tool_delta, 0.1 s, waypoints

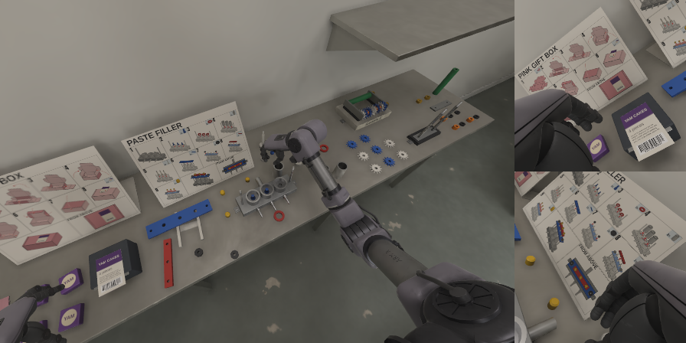R 54 643 455, -7 100 -2, -87 -5 49, 21, tips 15 28 124, 22 65 125, 5 65 125, -11 40 66, -27 38 60. L -455 560 -34, 0 100 0, 56 0 -83, 96, tips 15 12 123, 26 -105 124, 5 -106 125, -16 -106 122, -40 -102 103. Base. Head -34 58. Camera 776, 0 85 53, 100 0 0

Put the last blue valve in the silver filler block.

R443523492501496551501t500500500i500501500m500499500r500500499l500500500 L500500500 B500500500 E501500
